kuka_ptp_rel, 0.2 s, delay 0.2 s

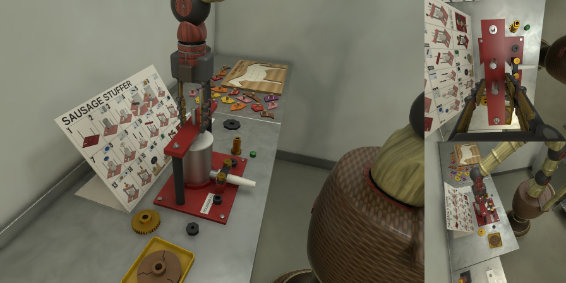R joints -18 5 31 92 0 52 -89, 545 163 215, 0 0 -100, -96 -28 0, 47. Torso joints 261. Camera 185 618 560, 45 -68 -58, -83 -56 2

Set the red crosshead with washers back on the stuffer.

PTP_REL {A1 0.04, A2 0.19, A3 0.04, A4 -0.11, A5 0.02, A6 -0.11, A7 -0.05}
GRIP(36.4)
